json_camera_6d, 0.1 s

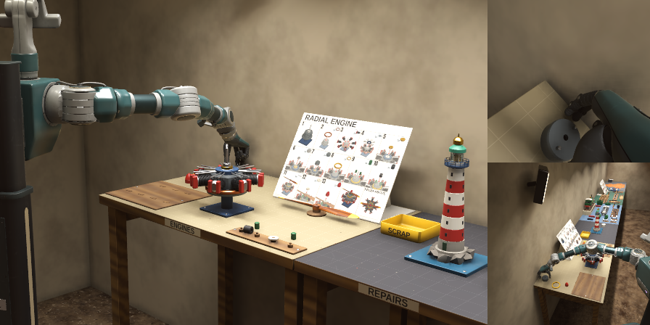R -38 13 2697, -1 98 21, 51 -17 84, 71, tips 15 4 124, 24 90 125, 7 90 125, -10 40 66, -22 39 60. Base. Camera 1433, 0 -98 -22
{"arm": {"position": [-0.038, 0.013, 2.697], "rotation": [-0.861, -0.111, 0.496, 0.508, -0.173, 0.844], "gripper": 0.071, "thumb": [0.015, 0.004, 0.124], "index": [0.024, 0.090, 0.125], "middle": [0.007, 0.090, 0.125], "ring": [-0.010, 0.040, 0.066], "little": [-0.022, 0.039, 0.060]}, "base": [0.000, 0.000, 0.000]}

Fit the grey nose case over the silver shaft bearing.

{"arm": {"position": [-0.039, 0.022, 2.698], "rotation": [-0.861, -0.111, 0.496, 0.508, -0.175, 0.843], "gripper": 0.071, "thumb": [0.015, 0.004, 0.124], "index": [0.024, 0.090, 0.125], "middle": [0.006, 0.090, 0.125], "ring": [-0.010, 0.040, 0.066], "little": [-0.021, 0.039, 0.059]}, "base": [0.000, 0.000, 0.000]}
